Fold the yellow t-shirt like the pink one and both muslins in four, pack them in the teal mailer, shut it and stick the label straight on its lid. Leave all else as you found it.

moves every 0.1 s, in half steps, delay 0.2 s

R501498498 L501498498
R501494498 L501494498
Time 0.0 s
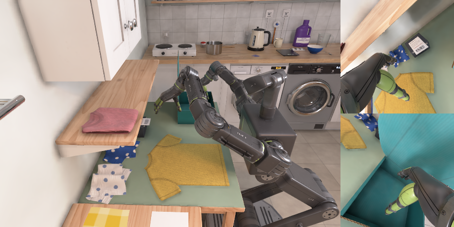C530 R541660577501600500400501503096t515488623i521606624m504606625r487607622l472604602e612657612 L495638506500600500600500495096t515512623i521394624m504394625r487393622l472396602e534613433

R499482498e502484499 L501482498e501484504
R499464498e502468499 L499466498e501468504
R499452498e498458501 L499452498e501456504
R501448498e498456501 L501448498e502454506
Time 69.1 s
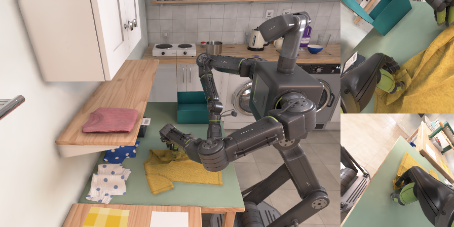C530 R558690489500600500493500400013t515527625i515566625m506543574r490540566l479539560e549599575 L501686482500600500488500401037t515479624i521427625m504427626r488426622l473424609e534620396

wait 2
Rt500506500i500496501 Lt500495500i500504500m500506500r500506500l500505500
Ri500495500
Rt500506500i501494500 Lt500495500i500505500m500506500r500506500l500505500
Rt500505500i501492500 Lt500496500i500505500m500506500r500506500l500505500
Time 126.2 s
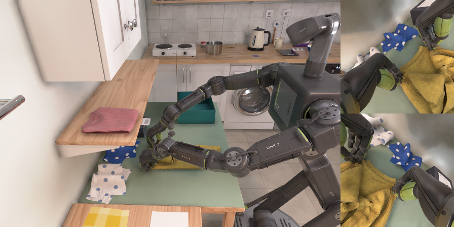C530 R474691494499600493400498490000t515540624i521546624m506551626r488547622l472549609e561621540 L470689461501598521593507463000t516464623i522452625m504452624r487453622l473451609e555633400

Lm499510495
Lt504466482
Lt504465482m497511494
hold
hold
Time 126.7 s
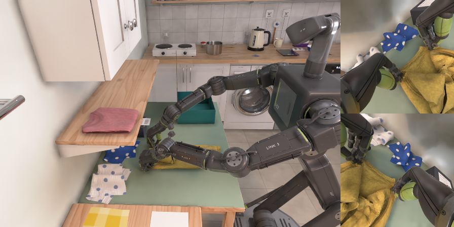C530 R474691494499600493400498490000t515540624i521546624m506551626r488547622l472549609e561621540 L470689461501598521593507463000t516463623i522452625m507452625r487453622l473451609e555633400

Lm499511494
hold
Lt504465482
hold
R504496501 L504498499
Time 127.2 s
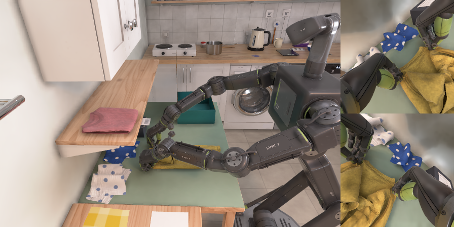C530 R474691494499600493400498490000t515540624i521546624m506551626r488547622l472549609e561621540 L470689461501598521593507463000t516462623i522451625m505454625r487453622l473451609e555633400

R509480502501500504500 L510484497499500504500
R513464501502500508500 L514468498500498508500
R516452500503500510500 L518458497501498510500
R521452501501502510500 L520458499500498508500
R525456500500502508500 L524460498502498508500
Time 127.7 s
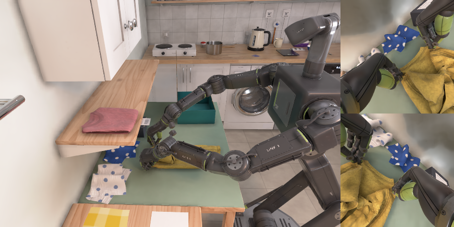C530 R475687494497600493401496490000t515540624i521546624m506551626r488547622l472549609e562620544 L471686461498598520593510463000t516461623i522450625m505454625r487453622l473451609e556634396

R526460497500500508500 L527460499502500508500
R526462497500500508500 L528462497500500508500
R526464497500500508500 L529464498500498508500
R531464498501500510500 L531466500500498508500
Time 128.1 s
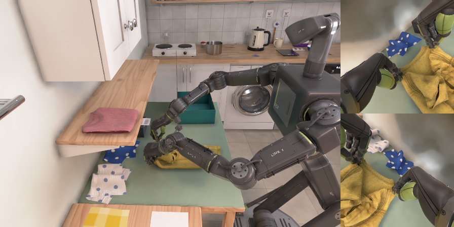C530 R479678494490599494401489491000t515540624i521546624m506551626r488547622l472549609e565618551 L475677461491597521592516465000t516461623i522450625m505454625r487453622l473451609e557635388

R532468497501500510500 L535468499500498508500
R532472497502500508500e512490520 L539472498500498508500
R534474497502500506500 L539474498502498508500
R534474497500500506500 L538474496502500508500
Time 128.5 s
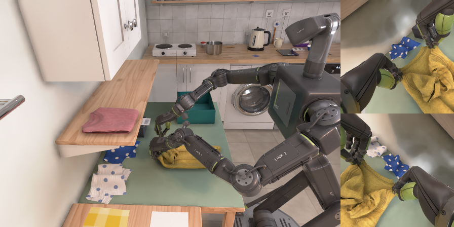C530 R485671494482598494402482491000t515540624i521546624m506551626r488547622l472549609e569617557 L481670461484597521591522466000t516461623i522450626m505454625r487453622l473451609e560637382

R534478497500502508500 L541476497500500508500e509504479
R534476497500502508500 L541476497500498508500
R536476496500500508500 L541478499500498506500
R541482497502500508500 L543482497500498506500
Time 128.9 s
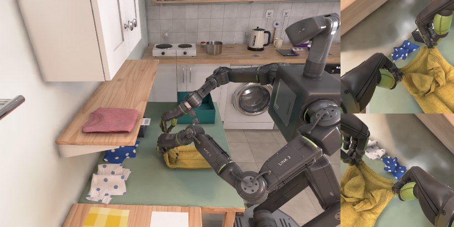C530 R492666494477597495403477492000t515540624i521546624m506551626r488547622l472549609e573615561 L489665460478595521590528467000t516461623i522450626m505454625r487453622l473451609e563639377

R545490496502500508500 L545488498500500508500
R547492498500500508500 L547492498500500508500
R546492496500500506500e516500514 L547492498500498508500
R546494496502500506500 L547490498500498508500
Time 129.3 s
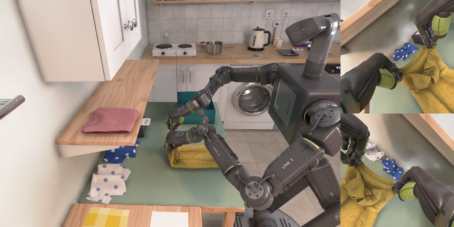C530 R500662494471596495405471492000t515540624i521546624m506551626r488547622l472549609e577616565 L498661460472594521589533468000t516461623i522450626m505454625r487453622l473451609e566641374

R545492496502500508500 L545492498500498506500
R545494498500502508500 L545494496500498506500
R541494497500502508500 L541492497502498506500e512508491
R524494498501500504500 L525494500501500504500
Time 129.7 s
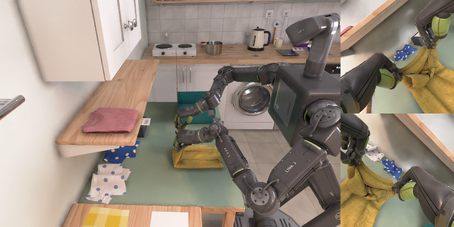C530 R510661493466594495407465492000t515540624i521546624m506551626r488547622l472549609e581617568 L508660460467592520587538470000t516461623i522450626m505454625r487453622l473451609e570645371

hold
hold
hold
hold
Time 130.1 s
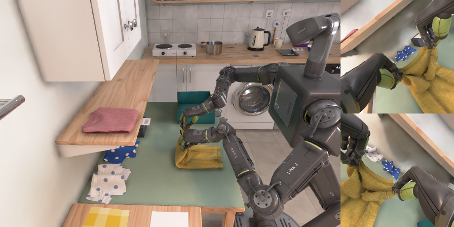C530 R515660493462593496408462493000t515540624i521546624m506551626r488547622l472549609e583618570 L513659459464591521586541470000t516461623i522450626m505454625r487453622l473451609e572646370

hold
hold
R518502497499500504500 L520502497499500504500
R534508497500500508500 L534506497500498508500
R545508498501500510500 L542508495501498510500
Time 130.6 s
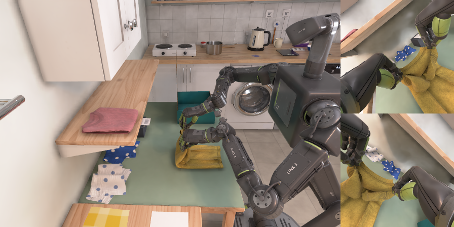C530 R515660493463593496408462493000t515540624i521546624m506551626r488547622l472549609e583618570 L513659460464591521586541470000t516461623i522450626m505454625r487453622l473451609e572646370

R543508499501500512500 L542506495501498510500
R541510497501500512500e513512503 L543506497501498510500
R541510497501500510500e513512503 L541506497501498510500
R541508497501500510500 L538508496501498510500
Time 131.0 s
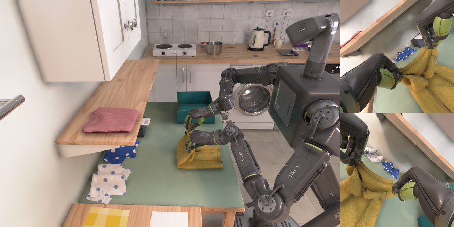C530 R523662493456590495411456493000t515540624i521546624m506551626r488547622l472549609e587622571 L520661459457588520583547471000t516461623i522450626m505454624r487453622l473451609e577650369

R541510497501500510500 L538508496501498510500
R541510497501502510500 L541510497501498510500e526516495
R539514498503502510500 L539512498501498510500e526514495
R536518496503500510500 L536516496501498510500
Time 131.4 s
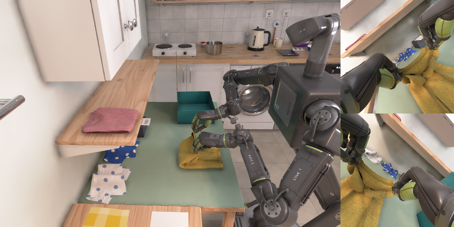C530 R531664493449586495415449493000t515540624i521546624m506551626r488547622l472549609e591626572 L528663458450584520580553473000t516461623i522450626m505454624r487453622l473451609e583655368

R534520497500500508500 L536520496500498508500
R535522499500500508500 L534522497500498508500
R537522498501500510500 L534522497501498510500
R535524499501500510500 L534522497501498510500
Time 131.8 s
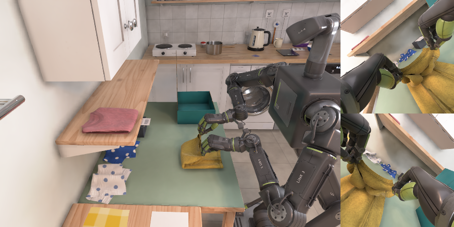C530 R538668492443582496418443493000t515540624i521546624m506551626r488547622l472549609e595631572 L536666458444581519576559474000t516461623i522450626m505454624r487453622l473451609e590658367

R535524499501500510500 L534522497501498510500
R533524499503500510500e511518493 L532522497501498510500e524508498
R532526497502502508500 L531524498500498508500
R528528497500500508500 L529528498500498508500
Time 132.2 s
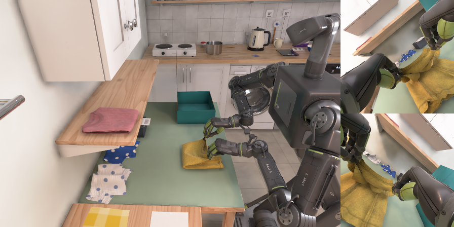C530 R546673492437578496423437493000t515540624i521546624m506551626r488547622l472549609e600636572 L543671457438576519572565476000t516460623i522450626m505454625r487453622l473451609e598662366

R528530497500500508500 L526528497500498508500
R529530498501500510500 L526528497500498508500
R527528499500500508500 L525526500500498508500
R516516498501500504500 L515516500
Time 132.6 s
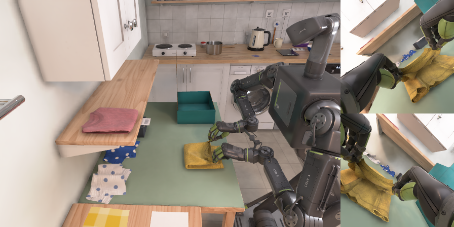C530 R552679492432573497427432494000t515540624i521546624m506551626r488547622l472549609e602640570 L548677457433572518568570477000t516460623i522449626m505454625r487453622l473451609e603663365

L506506498501500502500
hold
L499498498
hold
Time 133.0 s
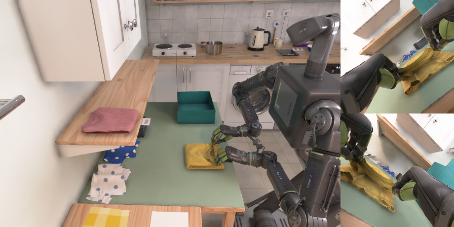C530 R555683492429570497430429493000t515540624i521546624m506551626r488547622l472549609e604643568 L552681457430569517565572478000t516460623i522449626m505454625r487453622l473451609e606665366

hold
R498500501 L498498499
hold
L498500499
hold
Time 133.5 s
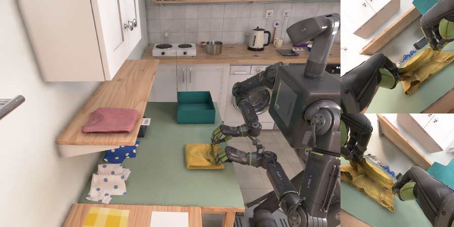C530 R555683492429571498430429493000t515540624i521546624m506551626r488547622l472549609e604643568 L551681457430569517565572478000t516460623i522449626m505454625r487453622l473451609e606664366

hold
hold
R504504501501502504500 L506504500501500502500
R509508502500502506500 L511508503501500504500
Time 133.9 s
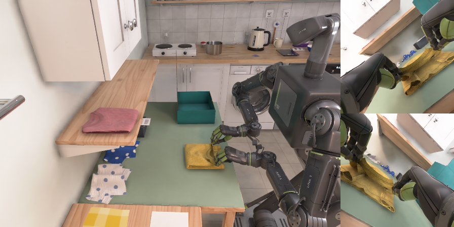C530 R555683492429571498430429493000t515540624i521546624m506551626r488547622l472549609e604643569 L551681457430569517565572478000t516460623i522449626m505454625r487453622l473451609e606664366

R513510501500500506500 L514510505500498506500
R511512503500500506500 L513510503500498506500
R511512503500502506500 L511510503502498506500
R511510501502502506500 L511510503502500506500
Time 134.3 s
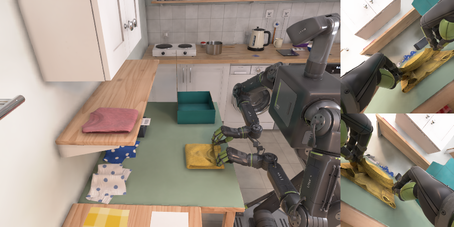C530 R556685493426568498432427494000t515540624i521546624m506551626r488547622l472549609e605644568 L553683458427567517563574478000t516460623i522449626m505454625r487453622l473451609e607665367

R506506500501500504500 L507506502
hold
hold
hold
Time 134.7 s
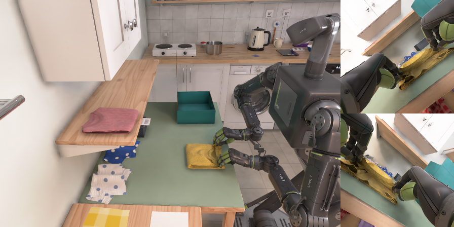C530 R558687493424565499435424494000t515540624i521546624m506551626r488547622l472549609e607646567 L554685459425564517561577479000t516460623i522449626m505454625r487453622l473451609e609666368

Rt506536480i498481490 Lt504468483m500509495
Rt504524488i499494497m499496496r499506500l499505501 L501500498500498500500t502479490i497514493m500501497r500495500l499494501
Rt501502497i500508500m498508499r500513500l499513501 Lt500499499i499496499m499488501r500490500l498486501
R500498500t501487500i501516501m499514499r500515500l500520501 L499498498t500513502i501486500m499481501r499479502l499484500
Rt501483502i500518500m500514500r501510500l501514500 L499498498t499517503i503487499m499482502r500485500l501486499
Rt500487502i500513500r500509500l502506499 Lt499514502i501489499m500489500l502493499
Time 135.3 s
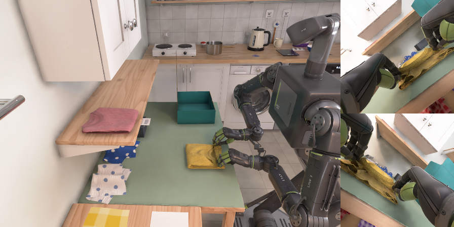C530 R558687493424565498435424494000t514542623i521551625m504554625r487553622l471555610e607646567 L554685458425564517561576479000t516458622i518445626m505451624r487448622l471445610e609666368

Ri500505500m500503500l501502499 Lt500505501i500496500m500496500l501496500
Lt500501500
L499500498t500499500
hold
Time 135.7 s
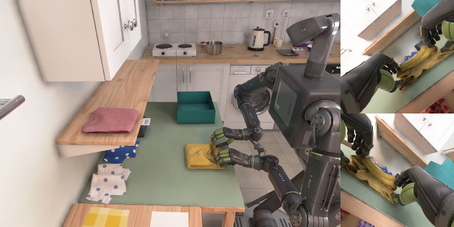C530 R558687494424565499435424494025t515528624i521567625m504567625r487566622l473568609e607646567 L554685458425564517561576479026t515474624i521433625m504433625r487433622l473431609e609666368

R502498499501500498500
hold
R500498500500500500500
hold
R502498499 L504498499
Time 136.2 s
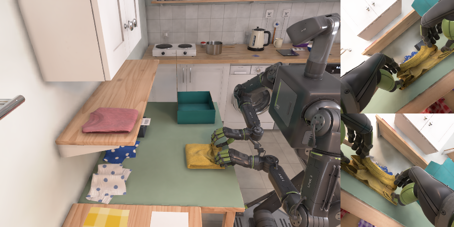C530 R558687494425566499434425494025t515527624i521567625m504567625r487567622l472569609e607645567 L554685458425564517561576479025t515473624i521433625m504433625r487433622l473430610e609666368

R510498497 L512498497
R520500499e501502498 L520498497
R524500498 L526496495
R524498498501498502500 L526496495e507500496
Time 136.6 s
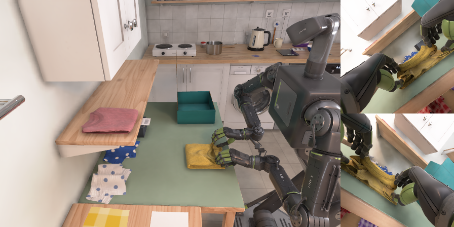C530 R559686494425566499434425494025t515527624i521567625m504567625r487567622l472569609e607645567 L556685458425564517561576479025t515473624i521433625m504433625r487433622l473430610e610666368

R525496500 L524496496
R521494501500500500500 L521492494499500498500
R517488502499500496500 L517486493499500496500
R513480503500500494500 L514482492498502494500
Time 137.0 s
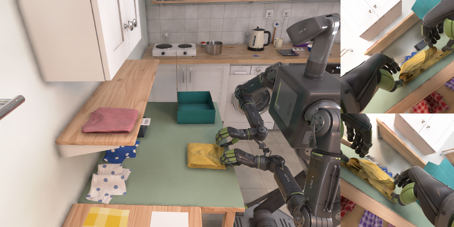C530 R564686494424565498435424494025t515527624i521567625m504567625r487567622l472569609e608646567 L561684457425564517561576479025t515473624i521433625m504433625r487433622l473430610e612666367

R511476503500500494500 L512480491500502494500
R511476501500500494500 L512480491500502494500
R511478503500500492500 L512480491500502494500
R509478504500500494500 L512480491500500494500
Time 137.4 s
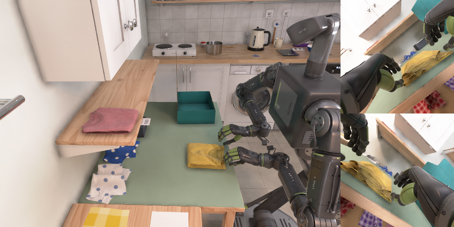C530 R567682494427568498432427494025t515527624i521567625m504567625r487567622l472569609e610644569 L564681456428568517564574478025t515473624i521433625m504433625r487433622l473430610e613666365

R506486500499498496500 L507488494499500496500
hold
R500498500500500500500
hold
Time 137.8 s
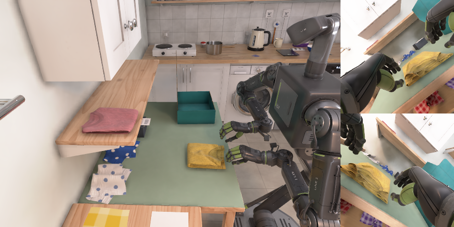C530 R569679495430571497429430494025t515527624i521567625m504567625r487567622l472569609e611642572 L567678454431570517567571477025t515473624i521433625m504433625r487433622l473430610e615665363

L500498500
R499500498
R491500498503496497500t500505500i500495500m500496500r500494500l500495500 L492498500498502499500t500495500i500505500m500505500r500505500l500505500
R474502497509492494500 L476500502492504494500
R462500496511488493500t500505500i500495500m500496500r500494500l500495500e476474511 L462502506488504493500t500495500i500506500m500505500r500505500l500506500e467496507
R457500495512486492500t500504500i500495500m500496500r500494500l500495500e474470511 L458502507488504493500t500495500i500506500m500505500r500505500l500506500e463496508
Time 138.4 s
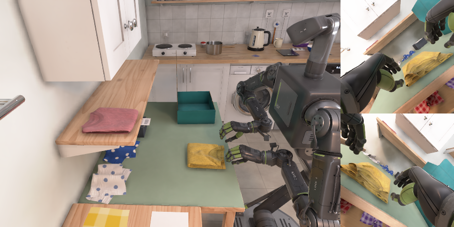C530 R569679495431572497428431492023t515528624i521566625m504566625r487566622l472568609e611641572 L566678455431571517567571476023t515472625i521434626m504434625r487434622l473432610e614665363

R460502496512484492500t500504500i500495500m500496500l500495500e478470512 L460502505488506493500t500495500i500506500m500505500r500505500l500506500e465494507
R462500496512484492500t500504500i500495500m500496500l500495500 L462502506485506492500t500495500m500505500r500504500
R464504495510488491500t500504500m500496500 L464504506488504493500t500493498i500505498m500502499
R465510495506492492500t501506498i499496499m500499500 L466510505492504494500t500499500i500501500m500501500
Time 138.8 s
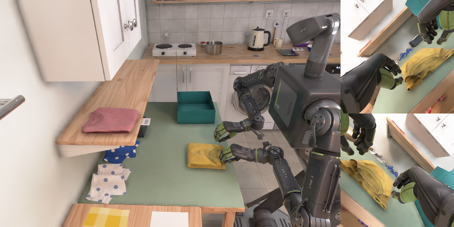C530 R560680494435576497426436479011t515534624i521559626m504560625r487558622l472561609e606635574 L558679456436576513569564468008t515465625i521442626m504441625r487441622l473440610e607664364

R468516496504496493500t500501500i500499500m500498500 L468516503496502493500m500501500
R470520496502498493500t500506498i500496498m500499499 L469522502500500492500t500502501
R472522495500498494500t501511496i500494498m500497499 L472522503500500494500
R472522495498500494500t500501500i499500500m499500500 L474524503500502494500
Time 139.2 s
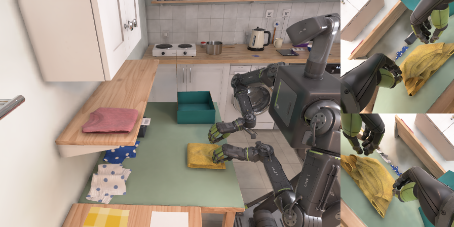C530 R553683494440580497424442470002t516539623i521555625m504557625r487557622l472558609e603632575 L550681457441580509572558461003t515462624i521445626m504443625r487443622l473442610e601663366

R478516496498500494500t500503499i500498499m500499500r500494500l500495500 L480518501
Rt500495502i500502501m500500501r500499500l500501500 L489506499499500498500e488494501
Rm500500501 L499500498
hold
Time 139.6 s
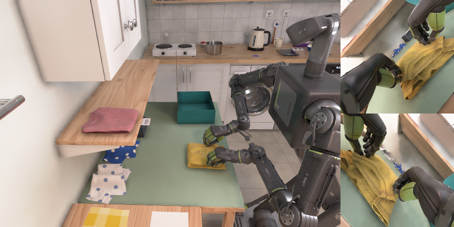C530 R547688493444583496422445469000t515542623i521553625m504556624r487556622l472557609e600633573 L544686458444582510574555461003t515463625i521444626m504444625r487443622l473442610e599663367

Rt500497501l500501500
Rt500497501
hold
R504500499t500497501 L502498499
L504498499
hold
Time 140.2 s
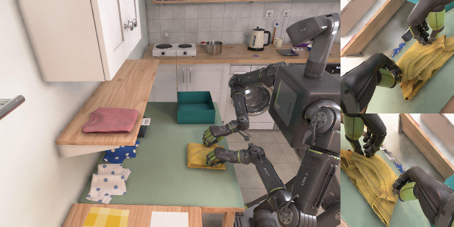C530 R547688493444583496422446469003t515538624i521556626m504556625r487556622l472559609e600632573 L544687458445583509574554461003t515462625i521444626m504444625r487443622l473442610e598662367

hold
hold
L500500500
R501500498t500496501
R499500498 L500500500
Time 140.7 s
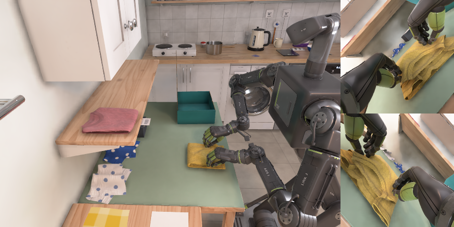C530 R547688493444583496422446469002t515538624i521556626m504556625r487556622l472559609e600633573 L544687458445583509574554461003t515462625i521444626m504444625r487443622l473442610e598662367

L499500498
R499502498 L499500498
Rt500496500 L499502498
hold
R500500500 L500500500
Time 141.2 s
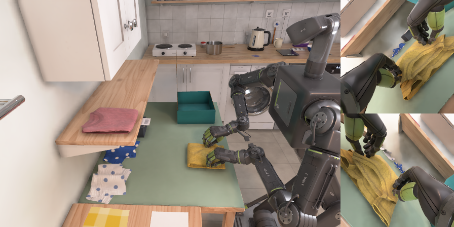C530 R547688492444583496422446469003t515538624i521556626m504556625r487556622l472559609e600633573 L544687458444583509574554461003t515462625i521444626m504444625r487443622l473442610e598662367

L500500500
hold
Rt501496502 L499500498
R500502500
hold
L500500500
Lt499500499
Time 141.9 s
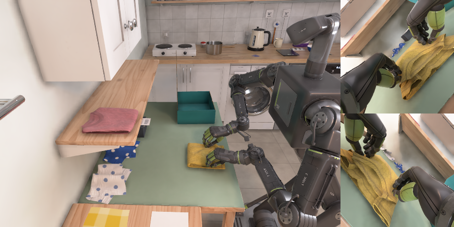C530 R547688492444583496422446469003t515538624i521556626m504556625r487556622l472559609e600633573 L544687458444583509574554461003t515462625i521444626m504444625r487443622l473442610e598662367

Rt501495501
hold
R502502499 L502500499t500501500
R508502498 L508500498
R516502498 L516502498t501501501
R518504497t501494502 L518504499
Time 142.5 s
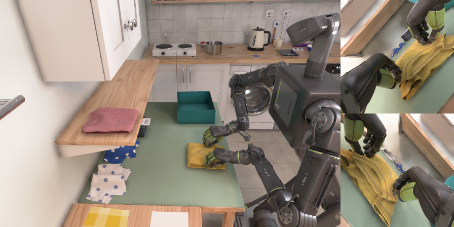C530 R547688492444583496422446469002t515539624i521556626m504556625r487556622l472559609e600633573 L544688458444583509574554461002t514462624i521444626m504444625r487443622l473442610e598662367

R518506497 L518504499
R520508497t501493502 L516504500
R520508499t501492502 L516504498t501504501
R518508499t501490503 L518506499t501505502
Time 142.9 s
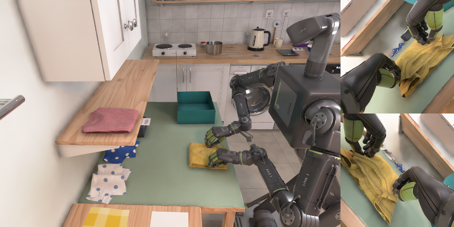C530 R550689492444582496422445470000t515541624i521556626m504556625r487556622l472559609e601634573 L547688458444583509574554461000t515460624i521444626m504444625r487443622l473442610e600663367

R518510499t501489503 L518506499
R520510499t501487503 L516506500t501507502
R520510497t501485503 L518508497t501509502
R520510499t502484503 L518508499t501510502
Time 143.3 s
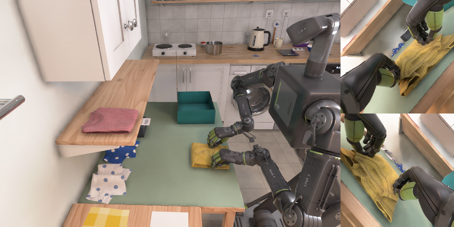C530 R553689492443582496422445470000t514543623i521556626m504556625r487556622l472559609e602635573 L550689458444582509574555461000t515458623i521444626m504444625r487443622l473442610e602664367

R518512499t502483504 L516508498t501512503i500500499
R512510499t502481504 L510508499t501513503
Rt502480505 Lt501514504
R504510499501500498500t503479505 Lt501515504
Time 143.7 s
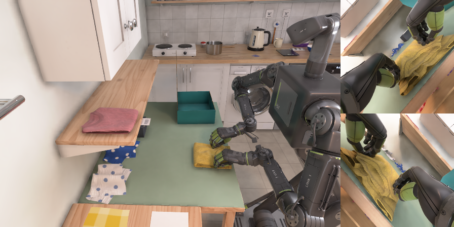C530 R556690492443582496422445470000t514544622i521556626m504556625r487556622l472559609e604636573 L553689458444582510574555461000t515457623i521444625m504444625r487443622l473442610e604664367

Rt503478505 Lt501515504
Rt503477505 Lt501516504
Rt504476505 L503510497t502517504
R513512501t504475505 L510510497t502518504
R519512501t504474504 L518510497t502519504
R523512500t504474504 L522510498t502520504
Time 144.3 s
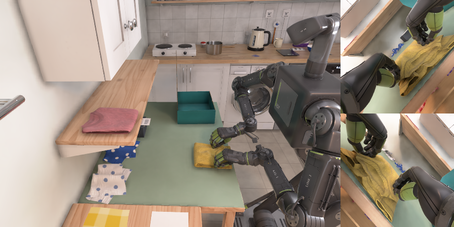C530 R556689492443582497422445470000t514543623i521556626m504556625r487556622l472559609e604636573 L553689458444582510574555461000t515458623i521444625m504444625r487443622l473442610e604664367

R525512500t504473504 L524510498t502520504i500500501
R525514500t504473504 L524510498t502521504
R525514500t505473504 L522510496t502521504
R525514500 L522510496t502522504
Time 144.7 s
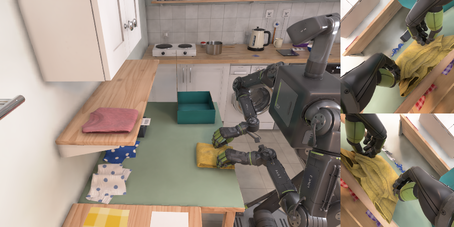C530 R560689492443582497423444470000t514541623i521556626m504556625r487556622l472559609e606637573 L557689458444582510574555461000t515459623i521444625m504444625r487443622l473442610e607665367

R525514500t505473504 L524510498
R523514500t505472504 L524512498t503522503
R523514500 L524512498t503522503e507502496
R525514500t505472503 L522512496
